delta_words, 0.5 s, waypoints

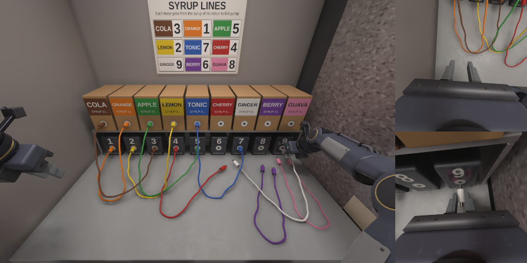R 431 458 566, 0 77 64, 100 0 0, 17. L -386 298 280, 0 90 43, 100 0 0, 30. Base. Head 0 31. Camera 515, 0 52 86, 100 0 0

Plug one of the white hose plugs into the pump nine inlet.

R down 1 away 14 tipaway 0 close 17 L right 0 B500500500 E500501
